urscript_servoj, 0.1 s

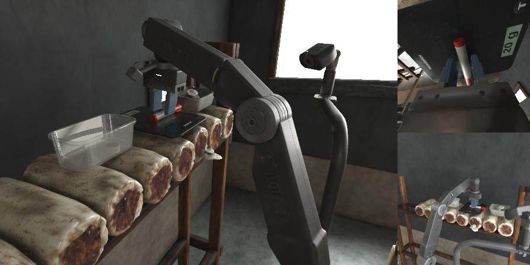R joints 16 17 54 1 105 76, 400 -162 154, 8 0 -100, 100 -2 8, 32. Camera 33 425 342, 38 -86 -35, -91 -42 3
servoj([0.2822, 0.2981, 0.9384, 0.0242, 1.8254, 1.3206])
rq_move(169)

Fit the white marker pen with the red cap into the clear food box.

servoj([0.2799, 0.2922, 0.9937, 0.0216, 1.7876, 1.3170])
rq_move(178)
